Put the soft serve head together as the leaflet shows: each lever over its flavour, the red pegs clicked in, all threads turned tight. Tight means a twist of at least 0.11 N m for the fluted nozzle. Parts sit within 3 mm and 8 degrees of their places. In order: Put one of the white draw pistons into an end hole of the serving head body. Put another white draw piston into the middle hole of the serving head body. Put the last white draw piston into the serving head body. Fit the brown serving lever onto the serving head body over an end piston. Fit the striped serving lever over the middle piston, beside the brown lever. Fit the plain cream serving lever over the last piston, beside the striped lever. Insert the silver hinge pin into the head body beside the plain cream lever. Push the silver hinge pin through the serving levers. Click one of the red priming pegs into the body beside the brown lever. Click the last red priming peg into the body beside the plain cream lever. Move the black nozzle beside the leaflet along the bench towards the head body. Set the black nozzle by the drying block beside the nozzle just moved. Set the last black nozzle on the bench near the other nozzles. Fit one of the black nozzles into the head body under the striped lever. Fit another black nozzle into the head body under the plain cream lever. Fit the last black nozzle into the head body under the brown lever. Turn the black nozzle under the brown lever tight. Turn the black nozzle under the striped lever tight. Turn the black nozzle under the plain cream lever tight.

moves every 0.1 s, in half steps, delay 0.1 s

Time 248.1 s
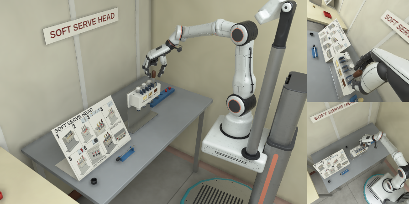C532 R507694637494600500400494495037t521537676i534596678m509596678r486557591l470556581e608605569

Rl500500503
hold
R503482500
R501452499
R504438520
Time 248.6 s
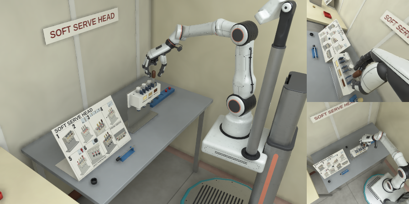C532 R507691638494600500400494495037t521537676i534596678m509596678r486557593l469556584e608605569

R511450560
R514472593499500499500
R516488605498502496500
R518500609
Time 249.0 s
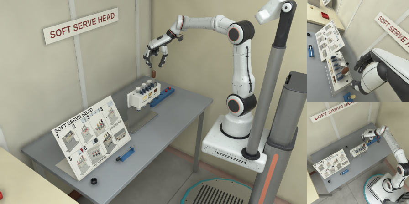C532 R509682651495600500400495495037t521537676i534596678m509596678r486557593l469556584e606606574

R518510607
R516524605501502499500
R516542597
R515562585501502499500
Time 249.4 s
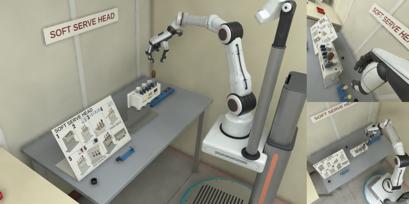C532 R512685674497600499400497496037t521537676i534596678m509596678r486557593l469556584e599612590

R513578573501504499500
R509588559
R509596548504502498500
R507600538
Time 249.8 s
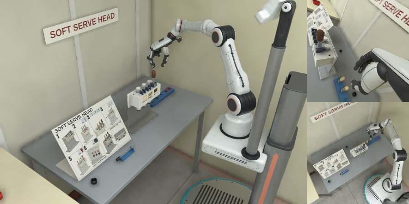C532 R514703690498600498400498498037t521537676i534596678m509596678r486557593l469556584e594621605

R506602532503502500500
R506606527503502500500
R504602525504502498500
R504590520
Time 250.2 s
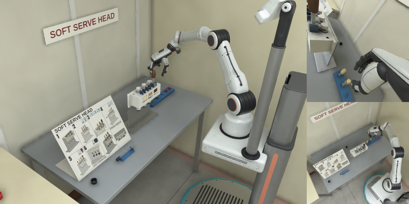C532 R515725697499600499400499499037t521537676i534596678m509596678r486557593l469556584e592629614

R504572517
R502542510
R501518501
hold
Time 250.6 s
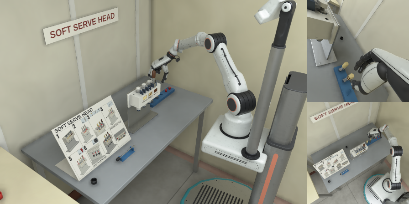C532 R516738701500600500400500499037t521537676i534596678m509596678r486557593l469556584e590636620

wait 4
R501498496
hold
hold
hold
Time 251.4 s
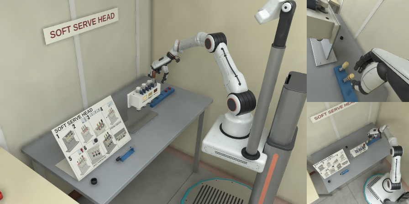C532 R516738701500600500400500499037t521537676i534596678m509596678r486557593l469556584e590635619

R493514496500502500500t500498500i500501500m500501500
R487534497
R488544495
R494542498500500500500
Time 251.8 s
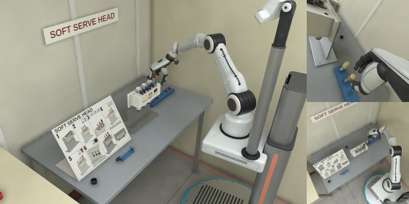C532 R514744700500600500400500500040t521536676i534597678m509597678r486557593l469556584e588637620

R499538499
R500536497
R500532497
R501528499
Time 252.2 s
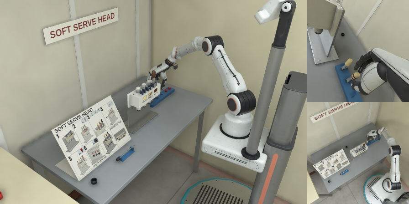C532 R513752700500600500400500500040t521535676i534597678m509597678r486557593l469556584e587641623

R501516499
hold
hold
hold
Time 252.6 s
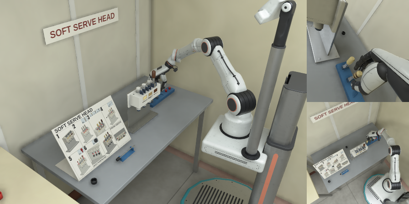C532 R513755700500600500400500500040t521535676i534597678m509597678r486557593l469556584e586642624

Rt501505500i500494500m500495500
Rt501510500i500489500m500489500
Rt500511500i500488500m500488500
Rt500510501i500494500m500495500
Rt500500501m500499500
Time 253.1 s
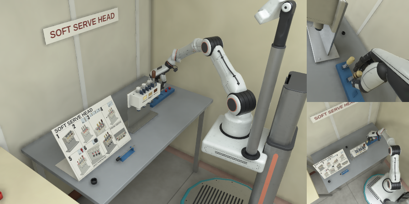C532 R513755700500600500400500500021t521544676i534586678m509587678r486557593l469556584e586642624

Rt501505497i499495498m500496498r500500499l501500499
Rt502517493i498489496m500490496r500500496l501500496
Rt503526490i497486495m499487494
R501482499t503528490i497486495m499487494r500500496l501501496
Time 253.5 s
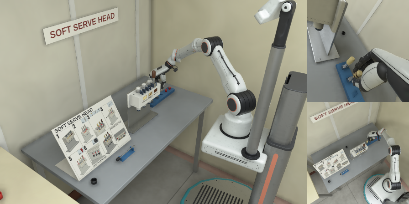C532 R513755700500600500400500500015t522547676i534583677m509583677r486557592l470556583e586642624

R501454499t503528490i497485495r500500496l501501497
R505426488t503529489i497484494m500487494r500500496l501501497
R512410471500502500500r500501496l500501497
R521408455500504500500t503528490r500501496l500501497
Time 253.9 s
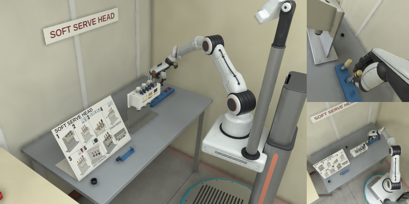C532 R514747700500600500400500500013t522548675i533583678m508583677r486557586l470557578e588638621

R526410446500504500500t502527490i498485495m499487495r499501496l500501497
R530414441499504499500
R530416441497504497500t502525491m499488495r499502498l500501498
R529418440497504497500t502524492i497487496m500489495r500502498
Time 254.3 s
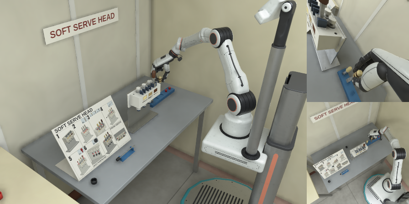C532 R519728689499600501400499503013t522548675i534583678m508582677r486558582l470558574e594623608

R527416436499504499500t502523492i497488496m500490495l500501498
R527420430499504499500t501521493i497489496r500502498l500500499
R525424426497504497500t501520494m500491496
R524432422496506499500t501519494
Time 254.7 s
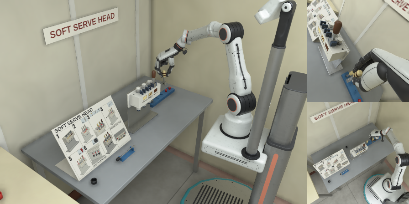C532 R525711676499600502400499507013t522548675i534583678m508582677r486560580l469560572e602612591

R520440417497506500500i498490496
R517450408499504499500m500492496
R511460400497504497500t501518494
R505474398497504497500
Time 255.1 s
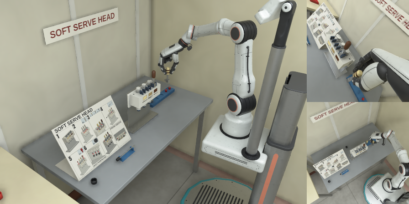C532 R530698658499600502401499511013t522548676i534583678m508582677r486561579l469559572e610605572

R498486397499504499500t501520493i498489496m500491496
R491492396499504499500
R482490396497504500500t501521493i497488496m500490496
R465484407497504500500
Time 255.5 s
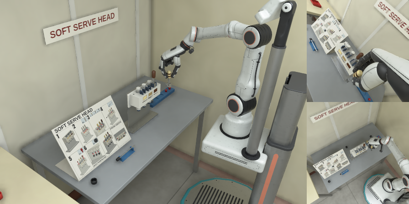C532 R530695636500600502401500515013t522548676i534582678m508583677r486561579l469559572e620604554

R447474418497504500500
R428470439497504500500
R417472461497504500500
R424490483
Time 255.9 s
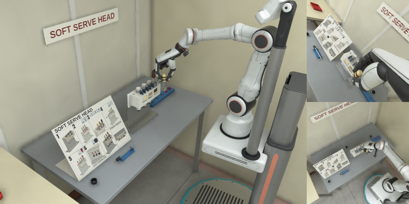C532 R519690619500600501402500519013t522548676i534583678m508583677r486561579l469559572e627604549

R448514505499502501500
R472522513
Rt500520493i498489496
hold
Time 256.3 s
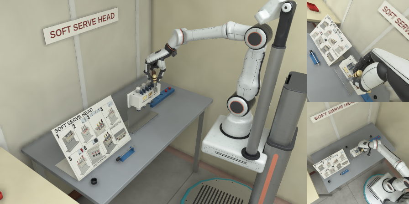C532 R507692618502600500402502521013t522548676i534583678m508583677r486561579l469559572e620604556

R503498503
R501500501
hold
hold
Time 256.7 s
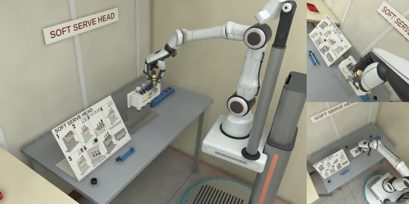C532 R507692618501600500402501521013t521548676i534583678m508583677r486561579l469559572e620604556

R503500503
hold
hold
R500498500
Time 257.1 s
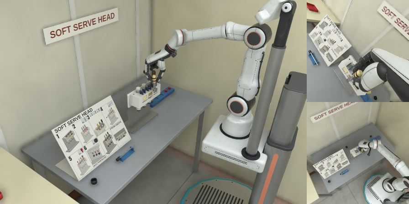C532 R507692618500600500402500521013t521548676i534583678m508583677r486561579l469559572e620604556

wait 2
R500500503502498504500
R499502504502496507500
R499502504502494507500
R499502504502494507500
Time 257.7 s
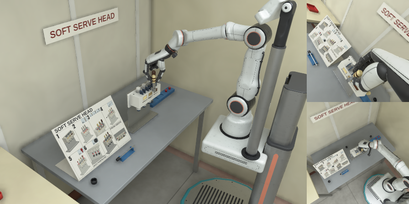C532 R506693619498600501402498519013t521548676i534583678m508583677r486561579l469559572e620604556

R496502507503496505500
R495502509502498504500
R492502512500498503500
R491500513
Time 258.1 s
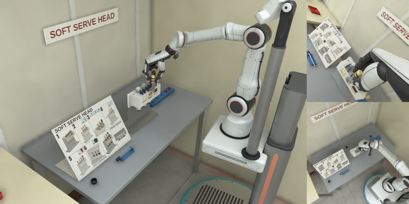C532 R505693620494600502401494516013t521548676i534583678m508583677r486561579l469559572e619604556

R494498510
R496498504
R497498500
R496498499
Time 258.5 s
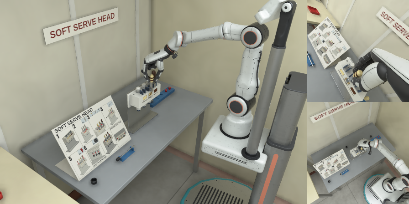C532 R503694622494600502401493515013t521548676i534583678m508583677r486561579l469559572e617604558

R497498503500494500500
R498498506500486500500
R494498510499478501500
R492498512499474501500
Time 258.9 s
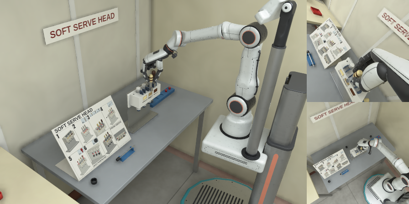C532 R502693623494600502401494510013t521548676i534583678m508583677r486561579l469559572e615604560

R488498516494478495500
R487500515491488489500
R487502512492494491500
R491500508497498497500
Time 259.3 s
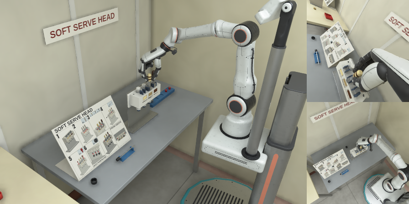C532 R499694626497600498400497495013t521548676i534583678m508583677r486561579l469559572e608605567

R499498501503500505500
R504498498508502509500
R508500497506502508500
R505500497505500507500
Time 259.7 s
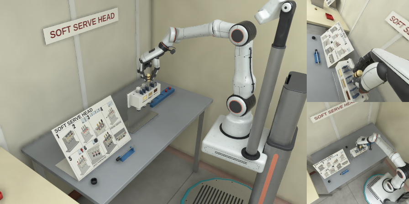C532 R498694627496600499400496494013t521548676i534583678m508583677r486561579l469559572e607605567

hold
R503500500
hold
hold
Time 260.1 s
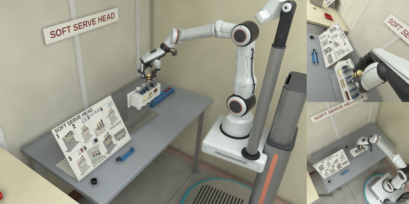C532 R499694626493600501400493494013t521549675i534583678m508583677r486561579l469559572e609604566

R501500499t500515496i498491497m500492497
Rt500505499i499497499m500497499
Rt500499500i500501500m500501500
Rt500499500i500502500
Rt500499500i500502500m500502500
Rt500498500i500502500m500502500
Rt500494500i500507500m500508500r500499502l500499502
Rt500490500i499510500m500511500
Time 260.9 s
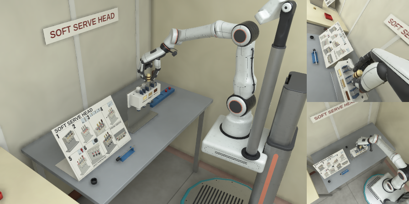C532 R498694626493600501400493494020t521545676i535586678m508586678r486561579l469559572e609604566

Rt500493500m500508500r500497509l501497507
Rt500497500r500498506l501499504
Rt500500501l501498507
Rr500500503l501499506
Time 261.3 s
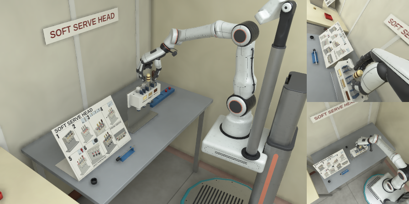C532 R498694626493600501400493494037t521537676i534596678m508596678r486558587l469557578e609604566

hold
Rr500500503
Rr500500503
Rr500500503l500500501
Rr500500503
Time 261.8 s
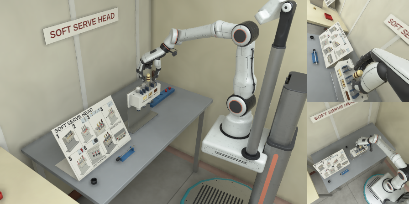C532 R498694626493600501400493494037t521537677i534596678m508596678r486558591l470556584e609604566

R503498500
hold
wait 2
R501468499
R502438504
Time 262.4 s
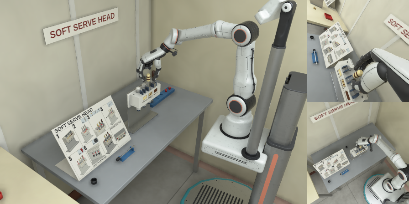C532 R499694626493600501400493494037t521537677i534596678m508596678r486557594l469556585e609604566

R506422529
R509428559500500497500
R512444586498502496500
R515466598
